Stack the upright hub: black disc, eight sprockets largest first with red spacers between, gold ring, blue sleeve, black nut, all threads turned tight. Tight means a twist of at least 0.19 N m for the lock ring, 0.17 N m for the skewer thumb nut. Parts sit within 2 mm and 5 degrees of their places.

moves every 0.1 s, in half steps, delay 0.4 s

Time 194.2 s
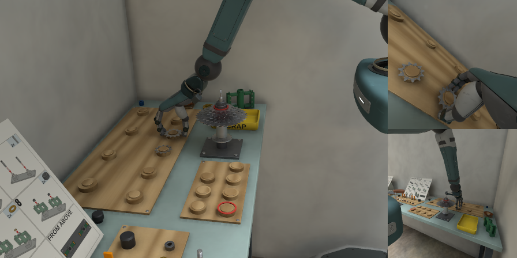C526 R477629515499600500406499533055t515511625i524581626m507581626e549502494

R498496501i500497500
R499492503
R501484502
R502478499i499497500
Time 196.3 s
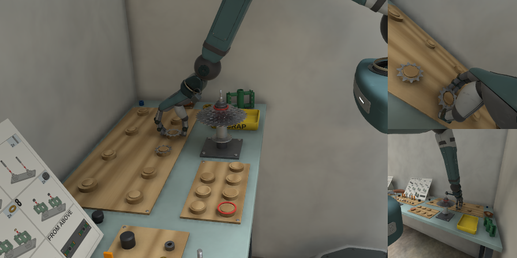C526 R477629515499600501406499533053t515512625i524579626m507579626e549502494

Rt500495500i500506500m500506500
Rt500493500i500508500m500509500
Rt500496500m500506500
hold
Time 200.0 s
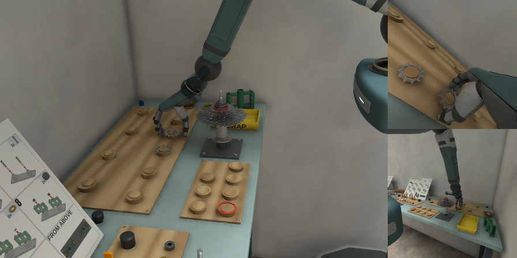C526 R476629515498600500406498533062t515509624i524587626m507586625e549502494

R500498500t500504500i500498500m500498500
R500496500m500498499
R500492500t500505499i500498499m500497499
R500484500
R500478500t500505500
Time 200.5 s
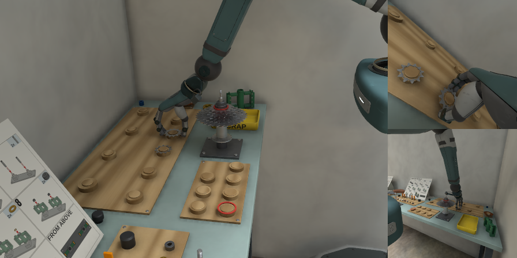C526 R476629515498600500406498533054t515512625i524580626m507581626e549502494

R501484502
hold
R500500500
hold
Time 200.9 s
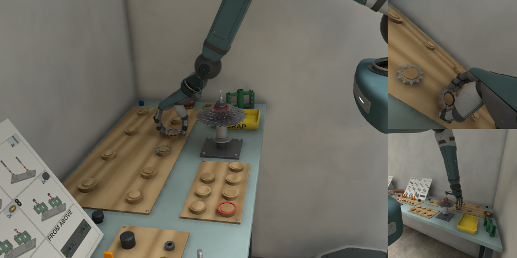C526 R477628515498600500406498533053t515512624i524580625m507580625e550501493

R502496499
R507476496
R516452491502498499500
R525424486502496499500
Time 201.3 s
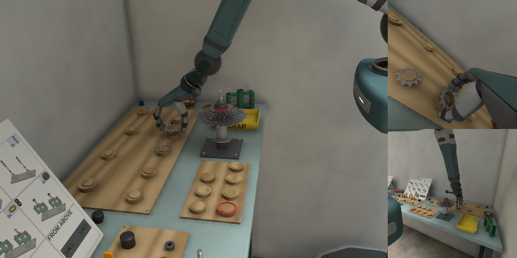C526 R477626515498600500406498533053t515512625i524580625m507580625e551499493

R530408482
R533400479499498498500
R535396479501496497500
R535394479501496497500
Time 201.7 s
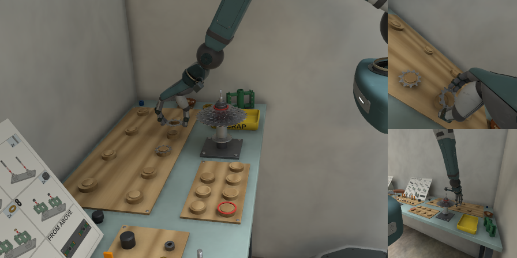C526 R479619514498600501405498532053t515512625i524580625m507580625e554495492

R537396476501496497500
R546402471501494497500
R556416466501494497500
R570454457501492497500
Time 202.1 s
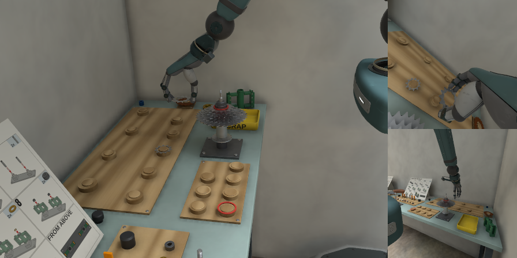C526 R486597510499600502405498530053t515512625i524580625m507580625e568480486

R579496452503490497500
R578534453503490497500
R567558458501490497500
R540570473
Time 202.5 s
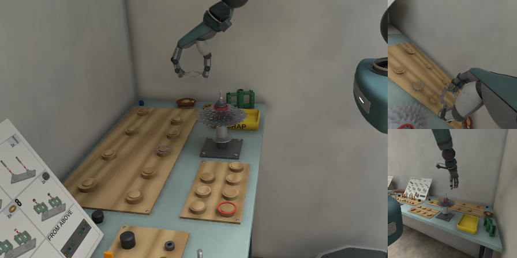C526 R497578503499600503403498526053t515512625i524580625m507580625e587469479

R515570489499498498500
R501556497
R500538500
R500518500
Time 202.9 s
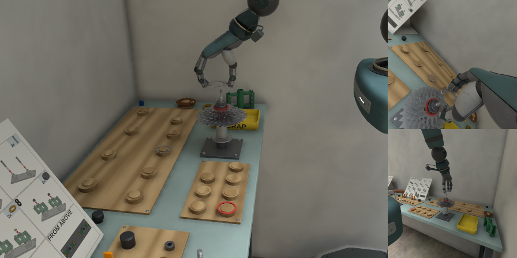C526 R512586494500600505402499519053t515512625i524580625m507580625e595465476

R500506500
hold
hold
R500504500
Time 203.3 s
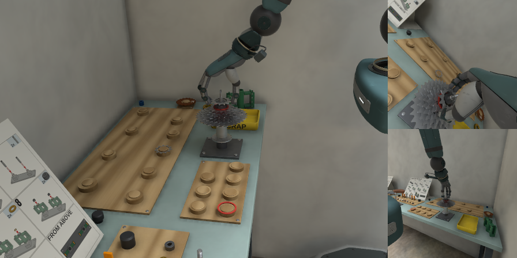C526 R513597494501600505402500519053t515512625i524580625m507580625e585469478

R500508500
R500508500
R500504500
hold
R500500500
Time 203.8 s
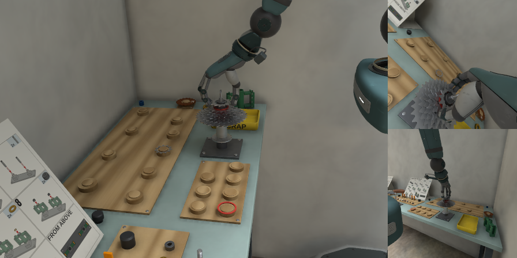C526 R513598494501600505402500519053t515512625i524580625m507580625e585469478

hold
R501502502
hold
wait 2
Rt500502500i500499500m500499500
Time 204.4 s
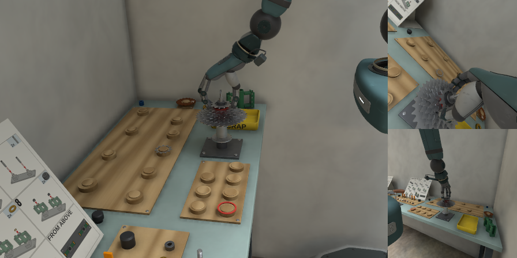C526 R513599494501600505402500519053t515512625i524580625m507580625e584470479

Rt500499500i500499500m500499500
Rt500498500i500502500m500502500
Rt500496500i500505500m500505500
Rt500496500i500505500m500505500
Ri500504500m500504500
hold
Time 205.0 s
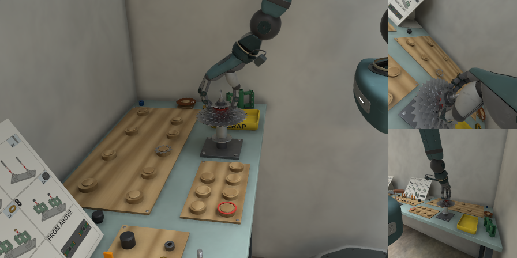C526 R513599494501600505402500519054t515512625i524580625m507581625e584470479

hold
R500492500
R500476500
R500474500
